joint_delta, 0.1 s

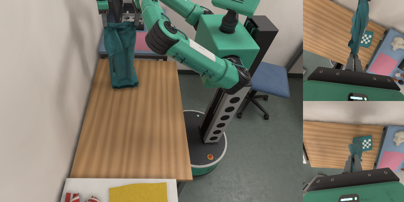R joints 119 18 -93 66 -67 105 41, 656 -95 467, 0 1 -100, 16 -99 -1, 7. L joints 121 0 -84 81 110 -101 93, 498 -119 459, 16 4 -99, 16 -99 -2, 4. Torso joints 626. Base. Camera 537 876 999, -10 -64 -76, -99 9 5

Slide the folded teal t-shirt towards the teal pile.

R500500500501500499501499 L500501500502500500501496 B500500500
